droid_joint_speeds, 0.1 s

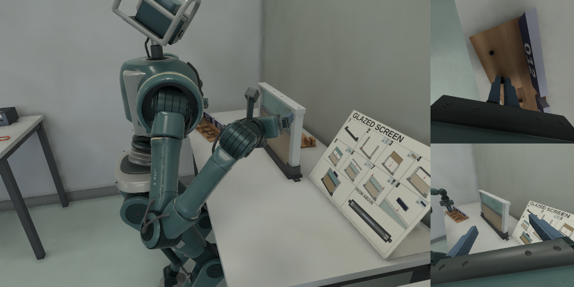R joints -15 33 58 137 -61 80 -46, 302 -291 336, 60 79 -14, 79 -55 25, 110. L joints 108 122 -122 112 -106 78 67, 206 547 46, 1 1 -100, 95 -32 1, 9. Torso joints 351. Base. Camera 49 -962 608, 14 89 -43, 98 -18 -5

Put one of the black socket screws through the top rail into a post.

[0.00, 0.00, 0.00, 0.00, 0.00, 0.00, 0.00, 0.00, -0.03, -0.14, 0.28, 0.38, 0.15, 0.32, 0.48, 1.00, 0.000, 0.000, 0.000, 0.00]
